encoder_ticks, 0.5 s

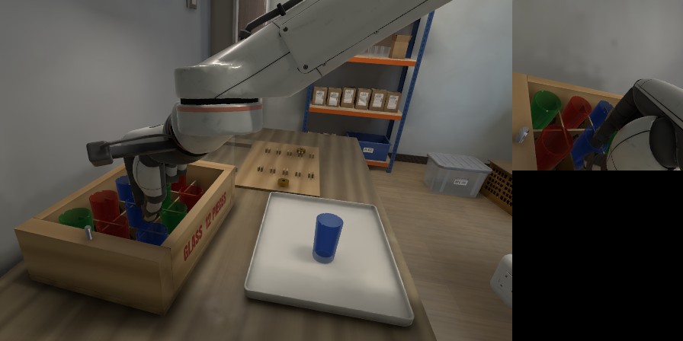R joints 3 34 91 -79 45 89, 785 -162 89, 16 -16 -97, 57 -79 22, 0, tips 21 56 176, 23 78 178, 9 64 90, -15 61 79, -31 59 72. Torso joints 475. Base. Camera 626 284 376, -5 -91 -42, -100 3 6
2080,2436,3080,1149,2563,3062,0,21,56,176,23,78,178,9,64,90,-15,61,79,-31,59,72,475,0,0,2048

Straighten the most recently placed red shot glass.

2080,2436,3081,1148,2563,3063,0,21,52,176,22,81,178,9,64,93,-15,60,81,-31,58,74,475,0,0,2048
